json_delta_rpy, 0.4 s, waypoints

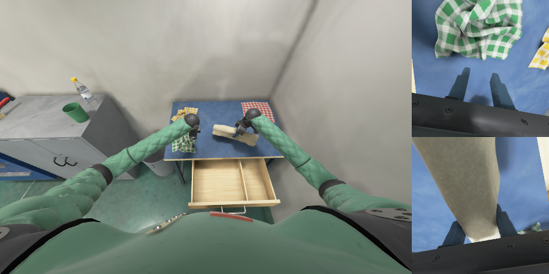R 702 -238 892, 12 31 -94, -91 41 2, 45. L 696 46 899, 26 0 -96, 96 -4 26, 37. Base. Camera 136 -6 1655, 58 -3 -81, -5 -100 0

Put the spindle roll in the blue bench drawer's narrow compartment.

{"right": {"position": {"x": -12.5, "y": -7.1, "z": 2.2}, "rotation": {"roll": 0.0, "pitch": 0.2, "yaw": -3.2}, "grip": 0.36}, "left": {"position": {"x": 0.5, "y": 0.3, "z": -0.5}, "rotation": {"roll": -0.1, "pitch": 0.0, "yaw": 0.0}}, "base": {"forward": 0.0, "left": 0.1, "turn_left": 0.0}}
